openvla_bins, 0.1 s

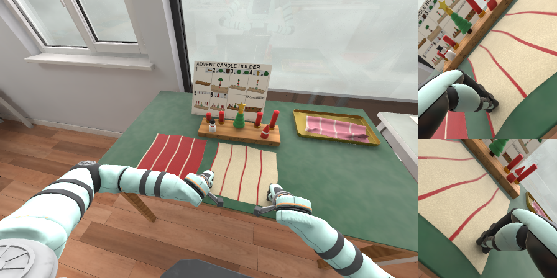R 225 224 570, 4 67 74, 25 -73 64, 0, tips 11 44 103, 18 41 105, 2 38 104. L 2 188 617, 5 67 74, -25 73 -64, 0, tips 11 -43 104, 18 -40 105, 4 -40 104. Base. Head 15 38. Camera 587, -4 -69 -72

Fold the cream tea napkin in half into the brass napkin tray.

128 127 127 127 128 128 0 128 126 130 128 129 130 128 128 129 128 127 127 128 128 128 0 128 129 129 128 126 129 128 128 128 128 128 128 128 128
